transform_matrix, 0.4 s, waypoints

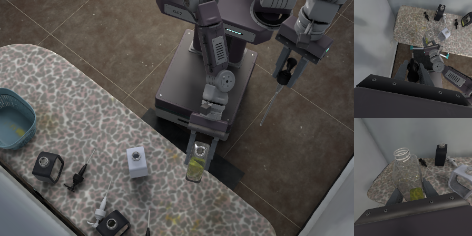R 637 137 848, 86 7 -50, 9 -100 1, 51. L 456 275 1180, 30 -3 -95, -33 -94 -7, 32. Camera 1037 195 2107, -38 -12 -92, -36 93 2
right matrix: 0.497 0.090 0.863 0.637 0.051 -0.996 0.074 0.137 0.866 0.007 -0.500 0.848; gripper: 0.051
left matrix: 0.894 -0.331 0.303 0.456 -0.337 -0.941 -0.034 0.275 0.296 -0.072 -0.952 1.180; gripper: 0.032

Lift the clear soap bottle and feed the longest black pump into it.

right matrix: 0.366 0.254 0.895 0.602 0.171 -0.964 0.204 0.197 0.915 0.079 -0.396 0.870; gripper: 0.046
left matrix: 0.894 -0.331 0.303 0.456 -0.337 -0.941 -0.034 0.275 0.297 -0.072 -0.952 1.180; gripper: 0.026
